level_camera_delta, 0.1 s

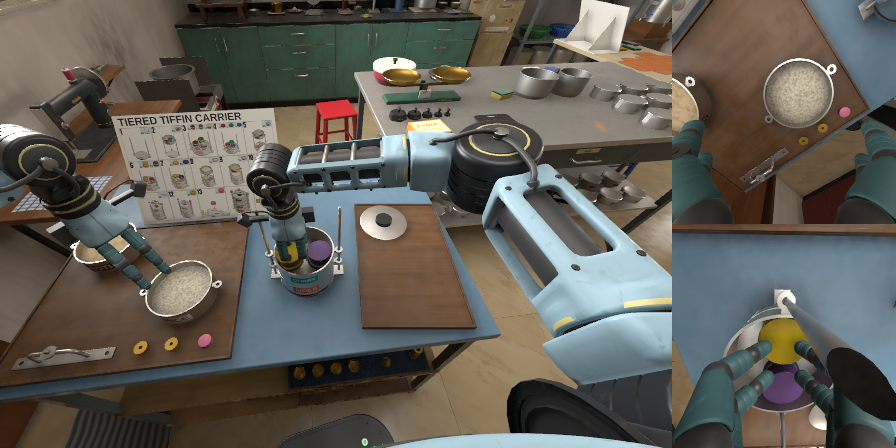R -90 469 351, 5 100 7, -12 -7 99, 22, tips 19 -20 132, 19 18 131, -19 19 131, -19 -19 131. L -385 406 281, 0 100 0, 84 0 -55, 112, tips 19 82 121, 19 -84 120, -19 -84 120, -19 84 120. Base. Head -15 48. Camera 582, 0 74 67, 100 0 0

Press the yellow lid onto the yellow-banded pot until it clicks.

R502507500502500497551t499462498i500523499m500518500r500481500 L500501502500500500500t500502498i500499500m500499500r500500500 B500500500
